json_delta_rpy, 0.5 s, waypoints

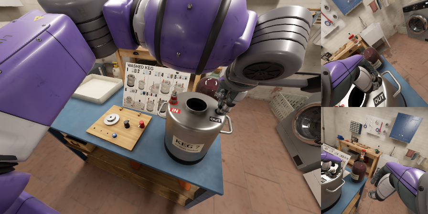R 435 -314 392, 17 32 -93, 97 10 21, 20, tips 15 29 125, 24 64 125, 6 64 125, -10 40 66. L 481 -86 286, 0 0 -100, -100 10 0, 17, tips 14 -34 123, 23 -65 125, 6 -66 124, -10 -41 58. Base. Head 18 43. Camera 176 27 523, 70 23 -68, 32 -95 0

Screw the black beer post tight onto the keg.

{"right": {"position": {"x": 0.3, "y": -0.3, "z": -0.3}, "thumb": {"thumb_x": 0.0, "thumb_y": -0.2, "thumb_z": 0.0}, "index": {"index_x": -0.2, "index_y": 0.4, "index_z": 0.3}, "middle": {"middle_x": 0.0, "middle_y": -0.1, "middle_z": 0.0}, "ring": {"ring_x": 0.0, "ring_y": 0.0, "ring_z": 0.1}}, "left": {"position": {"x": 1.9, "y": 0.6, "z": 0.9}, "rotation": {"roll": -0.4, "pitch": 0.3, "yaw": -56.6}, "grip": 0.02, "thumb": {"thumb_x": 1.8, "thumb_y": -13.8, "thumb_z": -4.8}, "index": {"index_x": -0.8, "index_y": 6.3, "index_z": -1.7}, "middle": {"middle_x": 0.1, "middle_y": 5.9, "middle_z": -1.9}, "ring": {"ring_x": 0.0, "ring_y": -0.8, "ring_z": -1.6}}, "base": {"forward": 0.1, "left": -0.1, "turn_left": 0.0}}
